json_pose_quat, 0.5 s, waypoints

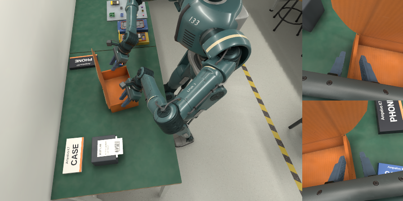R 471 -127 91, 59 3 -81, 8 -100 2, 34. L 453 119 88, 60 6 -80, 6 -100 -3, 34. Base. Camera 438 650 952, -13 -50 -86, -97 24 0
{"right": {"position": [0.471, -0.127, 0.091], "rotation": [0.002, -0.949, -0.042, -0.312], "gripper": 0.034}, "left": {"position": [0.453, 0.119, 0.088], "rotation": [0.023, -0.948, -0.025, -0.318], "gripper": 0.034}, "base": [0.000, 0.000, 0.000]}

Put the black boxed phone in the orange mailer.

{"right": {"position": [0.468, -0.237, 0.118], "rotation": [0.003, -0.973, -0.005, -0.230], "gripper": 0.098}, "left": {"position": [0.405, 0.172, 0.136], "rotation": [0.014, -0.982, -0.032, -0.188], "gripper": 0.060}}
